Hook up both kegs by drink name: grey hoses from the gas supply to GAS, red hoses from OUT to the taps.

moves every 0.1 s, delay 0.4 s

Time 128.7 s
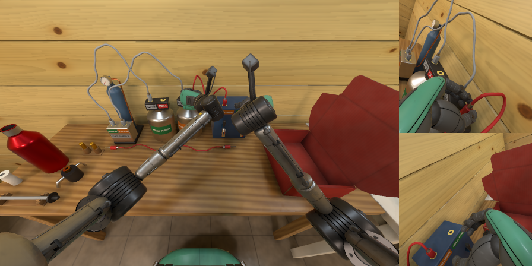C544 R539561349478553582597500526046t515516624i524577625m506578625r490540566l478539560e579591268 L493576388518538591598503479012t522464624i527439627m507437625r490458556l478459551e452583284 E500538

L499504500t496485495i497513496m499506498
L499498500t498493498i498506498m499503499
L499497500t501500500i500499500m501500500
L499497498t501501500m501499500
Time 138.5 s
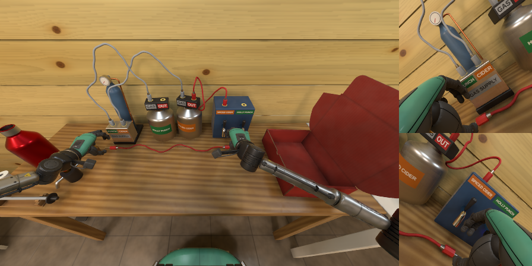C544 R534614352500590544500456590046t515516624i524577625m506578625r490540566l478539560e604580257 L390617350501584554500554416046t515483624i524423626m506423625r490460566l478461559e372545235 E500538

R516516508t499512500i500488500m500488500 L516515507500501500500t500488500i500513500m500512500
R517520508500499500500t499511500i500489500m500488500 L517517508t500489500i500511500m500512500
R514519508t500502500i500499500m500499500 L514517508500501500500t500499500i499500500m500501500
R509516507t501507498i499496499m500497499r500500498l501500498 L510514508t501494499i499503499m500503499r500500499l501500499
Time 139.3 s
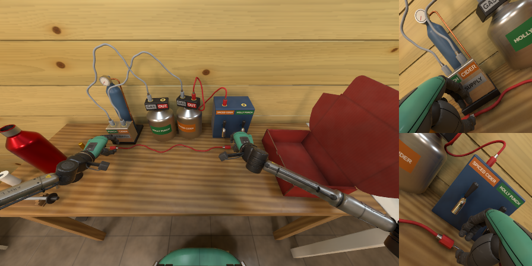C544 R541623355500590543499457590022t515528624i524565625m506565625r490540566l478539560e606579255 L397625353501584555499555416022t515472624i524436625m506435625r490460566l478461559e374556238 E500538

Rt500502500i499498499m500498500r499500500l500500499 Lt501488496i499507497m500507497r500500497l500500497
Rt500507498i499496499m499496498r500501498l500500498 Lt501488496i499508497m500507497r500500497
Rr500500497l501500497 Lt501495499i500503500m500503500r500500497l501500497
Rr500500497 Lt500501501i500499501m500500501r500500497
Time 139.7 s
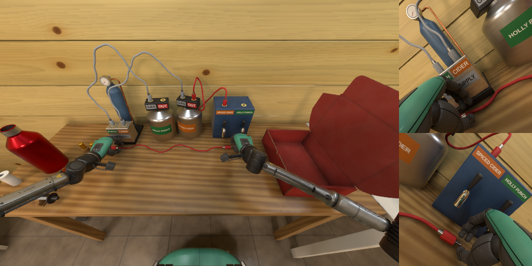C544 R543628357500590544499456590011t516536622i524561625m507562624r490540564l479539558e604581255 L399629356501584555498555416015t515467623i524437626m506437625r490460566l479461559e376562240 E500538

R500500500t500504499i500498499m500498500r500500497l501501498 Lt499506503i500497502m500498502r500500497l501499498
Rt500497501i501500500m501501501l500500498 Lt499504502i500499501m500499501r500499497l500499498
Rt500496502i501501501r500501497l500501498 Lt500501501i500501500m500501500
Rm500501501 Lt500497499i500503499m500503499
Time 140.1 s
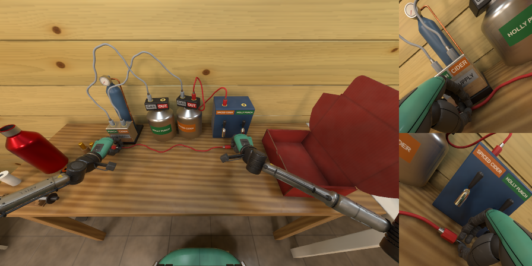C544 R543628357500590544499456590002t516541621i522557624m506558623r490540563l479540556e604581255 L399629356502584555498555416000t516457620i523444624m506443623r490460562l479461556e376562239 E500538

Rt500499501r500501500 L500500500t501495499i500503499m500503499r499499499
Rt500502500i500498500m500498500r500501500 Lt500498500
Rt500504499i499497499 Lt500500501i500500501m500501500
Rt500505499i499496499m500497499r499501499
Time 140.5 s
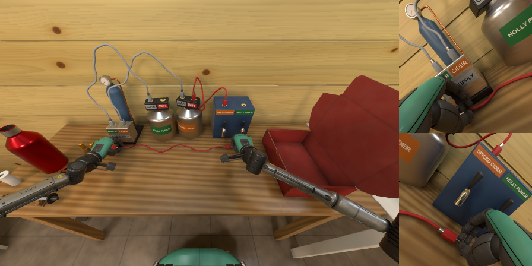C544 R543628357500590544499456590004t516539622i523558624m506558623r490541560l479540554e604581255 L399629356502584555499555416003t516460622i523443624m506443624r490459559l479460553e376562239 E500538

Rl500500499 Lt500499500m500502500
Rt500500501i500499500m500499500 Lt500498499i500502499m500503500l500499500
R500501500i500499500l500500501 L500501500
Rt500499500i500498500m500500501r500499501
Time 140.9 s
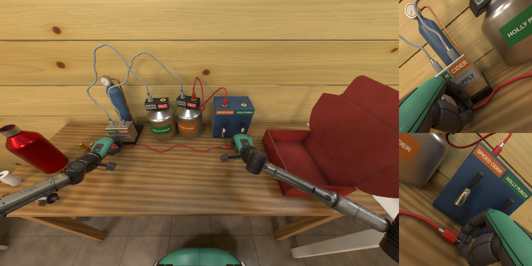C544 R543628357500590544499456590002t516540622i523557624m506557624r490542559l479541553e604581255 L399629356502584555498555416001t516460623i523444625m507444624r490458559l479460553e376562239 E500538

Rt500501500m500499501 L500501500499500500500
R500501498497500500500t500502499 L501501498495500501500
R500501495494500500500m500499500 L502501496491500501500
R499500490492500500500t500502499i500497499m500498499l501499501 L504501492489500500500
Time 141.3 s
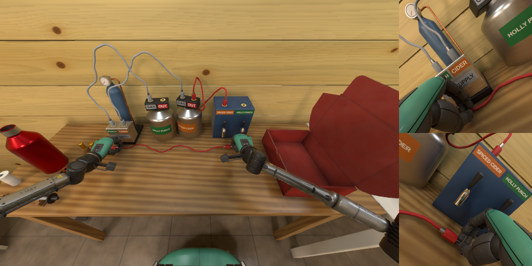C544 R543628357500590544499456590000t515541623i523556624m506556624r490542559l478541553e604581255 L399629356501584555498555416000t516459623i523445624m507445624r490458559l478459553e376562239 E500538

R499500485492500500500t500501500 L505501488488500500500t500499500m499502499
R499501482492500500500 L507502484488500500500t500498500
R499501481492501500500 L507502483488500500500t500499500l500501500
R500501481492501499500e506494500 L507502484488500500500
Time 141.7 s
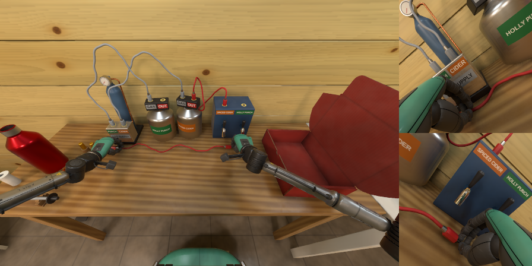C544 R543628356500592540499460592000t515542622i523556625m506555624r490541560l478541554e605580256 L400630355501587549498549413000t516458622i523446624m507444625r490458559l478459553e376559241 E500538

R500501483492501499500i500499500e506493501 L506502486488500500500t500499499i500501500r500500501l501501501
R500501488492501500500 L505502490488500500500t500497499i500502500m500503499
R499501492492500500500 L504503492489500500500t500497499m500504499r501500500l501500500
R499501496495500500500i499497499 L503504495492500499500t500501500i500501500m500503499
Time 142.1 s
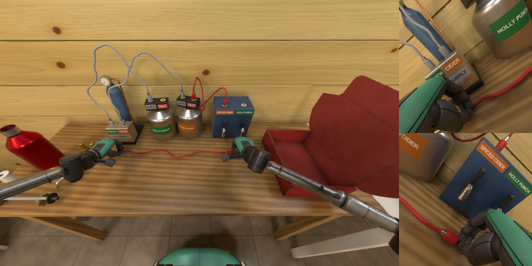C544 R542628349500595530500470595000t515542623i523555624m506555624r490541560l479540555e607578255 L402630349500594535499535406000t516457622i523446624m506445624r490458559l478459553e374552242 E500538

Lt500501501r500500501l500500501
Rt501502500 Li500502500m500503499l500500501
Lt500498500m500504499r499500500
Rt501502499m500499500 Lt501497499i500503499m500504498
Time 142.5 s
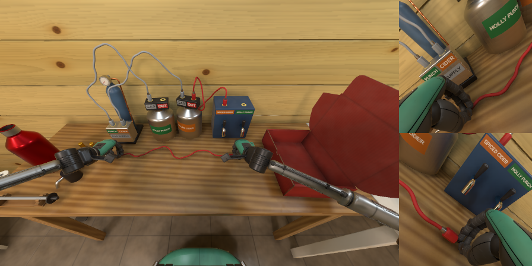C544 R542628343500598518501482598000t515542623i524556625m506555624r490541560l479540555e608576256 L403629344500598520499520402000t516456622i523445625m506444625r490458559l479460554e373548242 E500538

Rt500501500i500499500 Lt500501500i500500499m500501499r500501500
Rt500499500i500501500m500500499 Lt500514502i501489501m500490501r500501503l500500502
Ri500501500m500501500 Lt499525502i501480501m500480501r500501505
Rt500498500i500502500m500502500 Lt500524501i500479501m500479501
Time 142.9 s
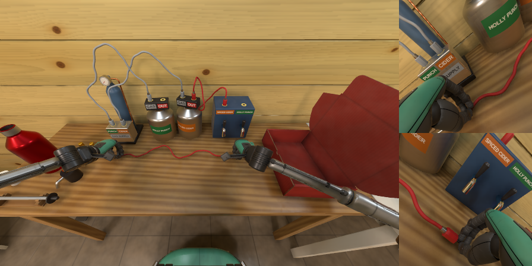C544 R542628343500598518501482598000t515542623i523556625m506555624r490541560l479540555e608576256 L404629344500598518499518402000t515456623i523445625m506444625r490458560l478460554e373548242 E500538

Rt500497500i500502500m500503500 Lt500521501i500480501r500501503l500500502
Rt500495500i500503500m500505500 Lt500521501i500492500r500500502
Rt500486501i500510500m500510501r500500502l500500502 Lt500520501i500499500m500499500l500500502
Rt500477501i500517499m500515501r500500503l500500503 Lt500520501
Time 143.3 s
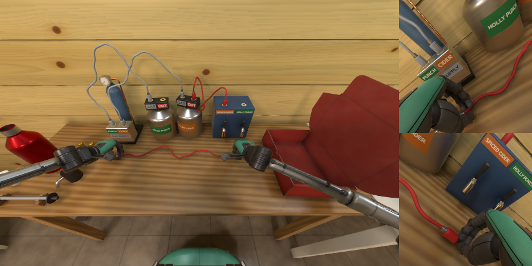C544 R542628343500598518501482598001t515541623i523558625m506555624r490541560l479540555e608576256 L404629344501598518499518402021t515467623i524433625m507431626r490460563l478460556e373548242 E500538

Rt500471501i500517500m500516501r500501503 Lt499519501
Rt500472500i500509500r500500502 Lt499518502l501501501
Rt500477499r500500502l500500502 Lt499517502
Rt500482499 Lt499516501
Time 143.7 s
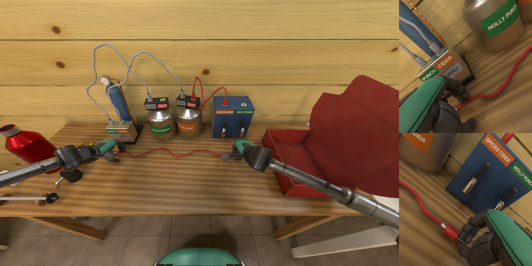C544 R542628343500598518501482598010t515537623i524562625m506561624r490541561l479540555e608576256 L404629344501598517499517402040t516477622i524421625m507422626r490460566l478460558e373548242 E500538

Rt500486500
R500503499t500490501r500499501l501499501 L499507499
R500499498t499493501 L499503498
R500494497t499495501r500499501 L499497497t500512501
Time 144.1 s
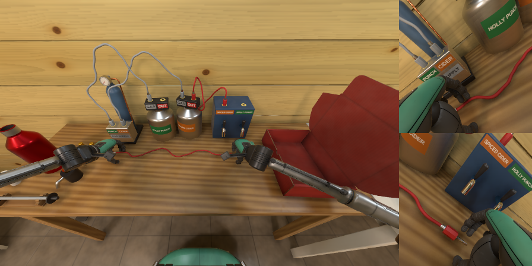C544 R542627343500598518501482598050t516512622i524577625m506577625r490541564l478540559e608576256 L404628344501598517499517402047t515484624i524422625m507422626r490460566l479461559e373548243 E500538

R497487498499500498500t499499501 L497489497500500502500t500510501
R494480499497500496500t500508501 L494482499498500505500t500503501
R489481500495500493500t500511501 L491482501495499508500t500490500
R486486502492501489500t500510500 L489487502492499511500t500487500
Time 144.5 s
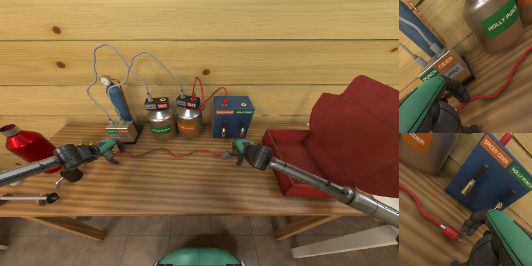C544 R542627342500599517501483599056t516507623i524577625m506577625r490540566l479539560e609575256 L404628344501599517499517401051t515488624i524422625m507422626r490460566l479461559e373548242 E500538

R485490504491501488500 L489491503492499512500t500489499
R485491504492501489500 L489494504492499511500
R488493502494501491500 L491495503493499509500
R492495501495500494500 L495496501496500506500
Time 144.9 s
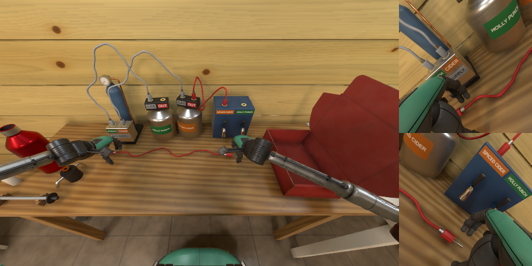C544 R539620342508599512500488599050t515512625i524577625m506577625r490540566l479539560e604576263 L401622343492599511499511401055t515492625i524422625m507422626r490460566l479461559e372545242 E500538

R496497500497500497500 L497497500498500504500
hold
hold
hold
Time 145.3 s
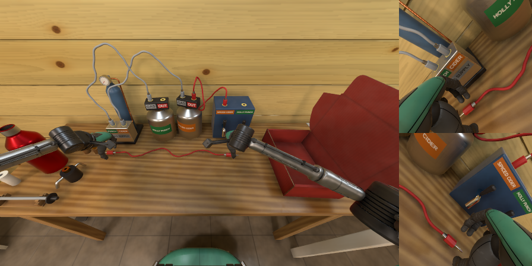C544 R535616342521598502500498600046t515516624i524577625m506577625r490540566l479539560e597576270 L397619343479598501499501400047t515484624i524422625m507422626r490460566l479461559e374547244 E500538

R501508504500502500500t500503500i500496500m500496500 L494507507502499501500t500497500i500504500m500504500
R501516507500504500500t500509500i500495500m500495500 L488513513504499502500t500492500i500505500m500505500
R500520507500505500500t500509500i500495500m500495500 L488517514504499502500t500491500i500505500m500506500
R500520506500504500500t500504500i500495500m500495500 L491517511504499501500t500496500i500505500m500506500
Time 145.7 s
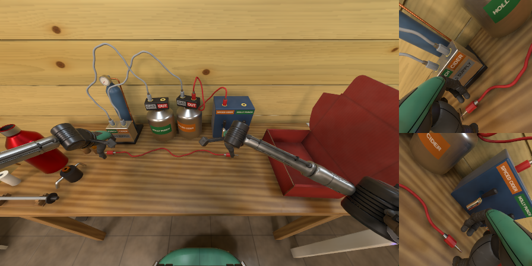C544 R534616343524597499500501600046t515516624i524577625m506577625r490540566l479539560e595576272 L396619343475597499499499400047t515484624i524422625m507422626r490460566l479461559e374547245 E500538

R501518503t500503500i500495500m500495500 L495516507t500497500i500505500m500505500
R501515501501501500500i500499500m500499500 L498513504t500497499i500503499m500502499
R500511500t500507499i500498500m500497499r500500498l500501498e500500499 L499510502t500499500i500502500m500501500
R500508500t500499500i500499500m500499500r500501500l500501500 L500507501t500498500i500502500m500502500
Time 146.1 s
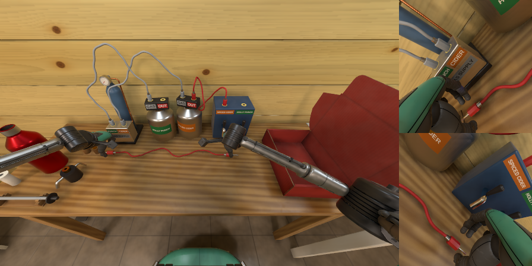C544 R534622345524597498506501600033t515524624i524572625m506572625r490540566l479539560e592579272 L392624348473596503501504400034t515477624i523428625m506428626r490460566l479461559e375551248 E500538

Rt500504499i500497499m500496499r500500499l500500499 Lt501493499i500504500m500505499r500500498l500500498
R500504499t500498500i501500500m500500501r500500501l500500501 L500504499500499501500t502487497i499507499m500507498r500500497
R500504499m500501500 L499503500t501500500i500499500m500498500r500500501l500500501
Rt500498501 L499503500500500500500t500506501i500497500m500496501r500500502
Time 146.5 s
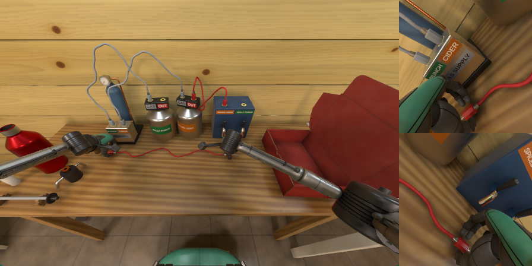C544 R534628346524597498507500600026t515528624i523568625m506568625r490540565l479539559e591580272 L390629350473596505501505400028t515475624i523432625m506432625r490460566l479461559e376553250 E500538

Ri500500501m500501500 Lt500508502i501496501m500495501
Lt500508502i501496501m500499501
Rt500502500i500501501m500499500 Lt500505502i501499501m500501500
R500503499t500506500i500496500m500495500 L499502499t500498501i500504500m500505500
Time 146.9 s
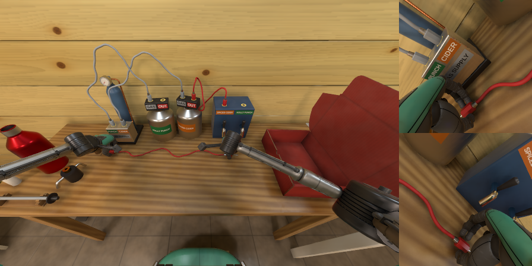C544 R534628346524597499507499600026t515527624i524567625m506567625r490540566l478539560e591580272 L390629350472596505502506400019t515469623i523435625m506434625r490460565l478461559e376553250 E500538

R500501499 L500500499i500505500m500506500
Rt500505500i501495500m500495500 Lt500496500i500506500m500505500
Rt500505500i500495500m500495500 Lt500496500i500506500m500505500
Rt500500499i500495500m500498500 L499501500t500499500i500506500m500503500
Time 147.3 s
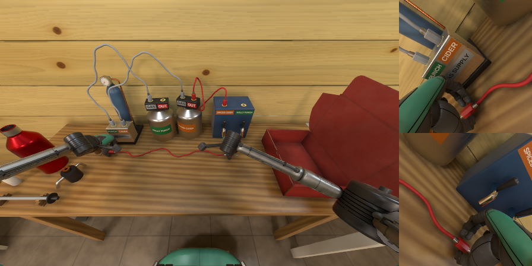C544 R534628346524597499507499600027t515526625i523567625m506568625r490540566l478539560e591580272 L390629351473596506501506400024t515471624i524432625m506432626r490460566l478461560e376553250 E500538

R500503498i500494500m500500499 Lt500496499i499503499m500502499
Rt500502499i500498499m500498499 L500503499t501486495i499507497m499506497r500500498l501500498
R500504498t501511497i499496498m500495498r500500499l501500499 Lt503476491i498510496m499510495r500500497
R500501499t502521494i499492497m499490497r500500497l501500497 L500500499t503474489i498513495m499512494l501500497
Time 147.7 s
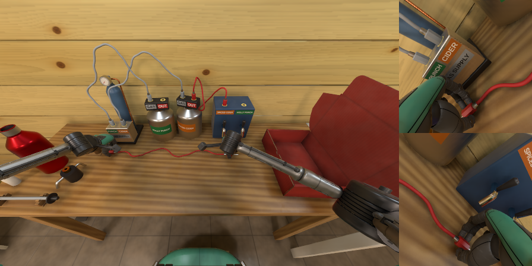C544 R534628346524597499507499600017t515532625i524564626m506562626r490540566l478539560e591580272 L391629350473596505501506400016t515469625i524438626m507438626r490460566l478461560e376553250 E500538

R500497499t503527490i498487496m499487495 L500496499t503475490r500500497
R500488499m499487494r500500497l501500497 L499488499r500500497l501500497
R501479500t501519493i498489496m500489495r500500497l501500498 L500479498t502481494i498511497m500510496r500500497
R501474500t501517495i499491497m500491496l501500498 L500474497t502483495i498510497m500509497r500500497l500500498
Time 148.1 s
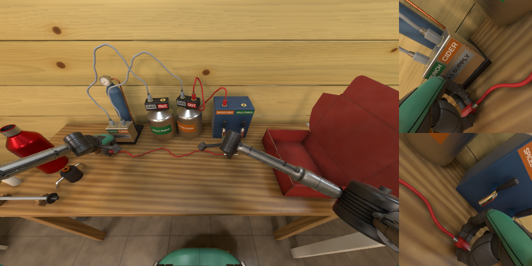C544 R534628346524597499507499600015t515532624i523563625m507562625r490540565l479539559e591580272 L390629350473596506501506400014t515467624i524438626m506439625r490460564l479461558e376553250 E500538

R500473499t501517494r500500497l500500498 L500472496r500500497l500500498
R500481499t501518494m499491496l500500498 L500480497t502482494l500500498
R500492500 Li499509497r500499497l500499498
Rr500501498l500501498
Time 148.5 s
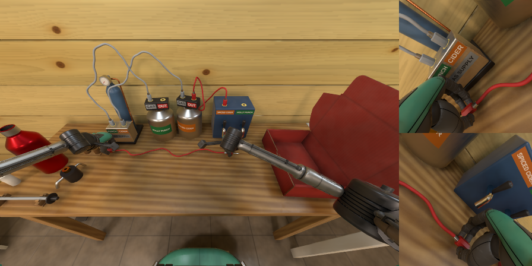C544 R534622346524597498507500600013t515533624i523562625m507561625r490540561l479539556e592578273 L391623349473596505501506400014t515467624i524439626m506439625r490460561l479461555e375550247 E500538

hold
Lr500499499l500499499
R501497500501501501500t502518494r500501498l500501499 L501497501501499499500
R502493501503502503500 L503493501502498497500
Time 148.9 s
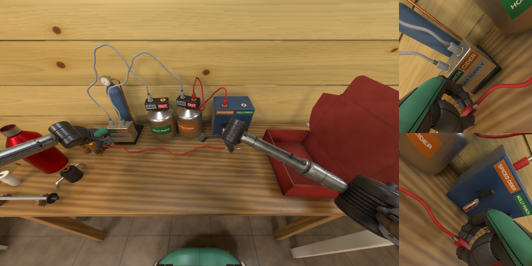C544 R534616346524597498507500600014t515533624i524562625m507561625r490540559l479539554e592577274 L390617349473596505501506400014t515467624i524439626m507439626r490460558l479460553e374548246 E500538

R503487502506505505500 L506487502505496495500r499498499l500499499
R505482503509508507500r499502499l500501499 L509481503507493492500
R506478503510509509500 L512477504509492490500
R507477503511510510500e511497494 L513475504510491489500
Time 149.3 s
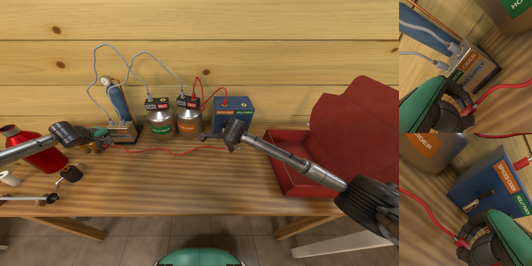C544 R535615346523597499508499600014t515533624i524562625m506561625r490541557l478541552e593577273 L391616349474596506502507400014t515467624i524439626m507439626r490459557l478459551e374548246 E500538

R507476504512510510500 L513474504510491489500
R507476504512510509500 L513474504510491488500
R506476503512510509500 L514474505511491488500
R506477503512511510500 L514475504510490488500
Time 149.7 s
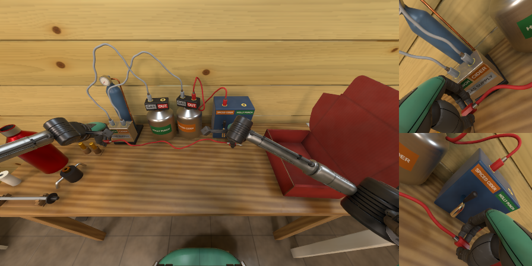C544 R536609347514599508518490598014t515533624i524562625m506561625r490543556l478542551e595577271 L395609351483598513512515402014t515467624i524439626m507439626r490457556l478458550e373546244 E500538

R506478504512510510500 L513475504510490489500
R506478504512510510500 L513476504510491489500
R507479503512510510500 L515477505511491488500
R507479503512511510500 L515477504511491488500
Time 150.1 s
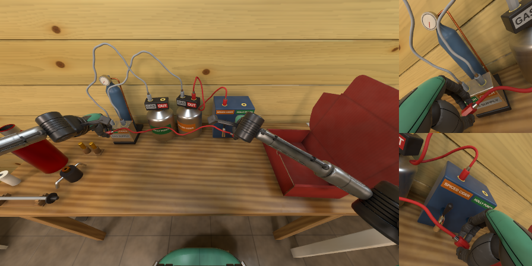C544 R538597350501597526537476590014t515533624i524562625m506561625r490543556l478542551e599576268 L402597353498596528530527409014t515467624i524439626m507439626r490457556l478458550e372543242 E500538

R506480503512511510500e501501497 L515478504510491488500e501499504
R506481503513510510500 L515479504510491488500
R507482503513510509500 L516480504511491489500
R506483503512510509500 L517482504510491489500
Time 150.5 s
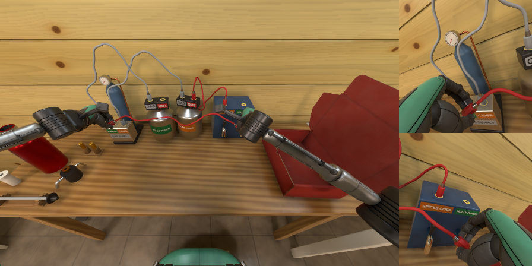C544 R540589352493591541551468580014t515533624i524562625m506561625r490543556l478542551e600577266 L407588356508591541545533417014t515467624i524439626m507439626r490457556l478458550e372543242 E500538

R506484503512510510500 L518483504510490488500
R506485503512511510500 L517484504510490488500
R506486503512511510500m499490495 L518485504510491488500
R506487503512510510500 L519486504511491489500
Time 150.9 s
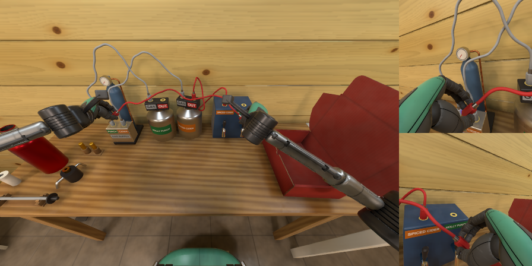C544 R543579354488579560569464562014t515533624i524562625m506561625r490543556l478542551e600579265 L415578358516580558563536432014t515467624i524439626m507439626r490457556l478458550e373545245 E500538

R507488503512510510500 L520488503511491489500
R507490503512510510500e494505501 L521490503510491488500e512516521
R507492502512511510500e494505501 L521491504510490488500e514517523
R507493502512511510500 L522492504510490489500
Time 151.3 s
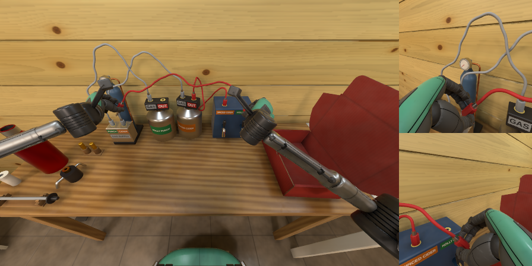C544 R546572356487565575583466544014t515533624i524562625m506561625r490543556l478542551e597582264 L423571361521567571578533446014t515467624i524439626m507439626r490457556l478458550e376551251 E500538

R507495503512510510500 L522494504510491489500
R507496504512510509500 L522495504511491488500
R506496505512510509500 L523495505511491488500
R506497507512511510500 L523496506510490489500
